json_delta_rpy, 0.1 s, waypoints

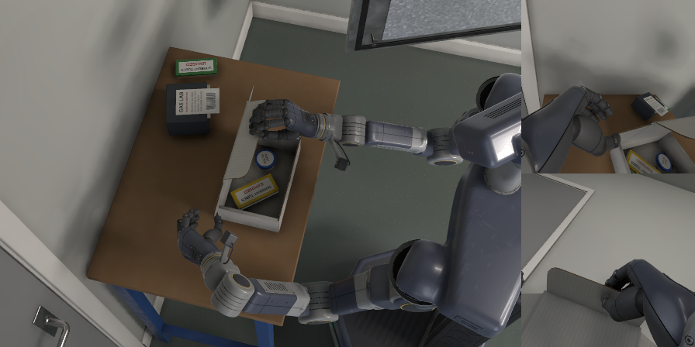R 540 50 1148, 76 61 -23, 25 5 97, 0, tips 17 46 120, 21 60 124, 4 59 124, -13 58 122, -27 68 109. L 541 273 1113, 23 -78 -58, -96 -27 -2, 32, tips 15 -23 124, 21 -71 126, 4 -71 125, -13 -72 122, -28 -74 110. Base. Camera 135 659 2525, 23 -35 -91, -87 -50 -3

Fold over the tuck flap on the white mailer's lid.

{"right": {"position": {"x": -0.4, "y": -1.7, "z": -18.6}, "rotation": {"roll": -5.3, "pitch": -3.8, "yaw": 1.2}, "thumb": {"thumb_x": -1.5, "thumb_y": 2.5, "thumb_z": -0.9}, "index": {"index_x": -0.1, "index_y": -10.1, "index_z": -3.1}, "middle": {"middle_x": 0.0, "middle_y": -4.9, "middle_z": -1.1}, "ring": {"ring_x": 0.0, "ring_y": -1.4, "ring_z": -0.1}, "little": {"little_x": 0.0, "little_y": 0.2, "little_z": -0.1}}, "left": {"position": {"x": 1.1, "y": 0.5, "z": -0.4}, "rotation": {"roll": 0.0, "pitch": 0.1, "yaw": 0.0}, "grip": 0.33, "thumb": {"thumb_x": 0.2, "thumb_y": -0.6, "thumb_z": 0.0}, "index": {"index_x": 0.0, "index_y": -0.1, "index_z": 0.0}, "middle": {"middle_x": 0.0, "middle_y": -0.1, "middle_z": 0.0}, "ring": {"ring_x": 0.0, "ring_y": -0.1, "ring_z": 0.0}, "little": {"little_x": 0.1, "little_y": -0.2, "little_z": 0.0}}, "base": {"forward": -0.1, "left": 0.1, "turn_left": 0.0}}
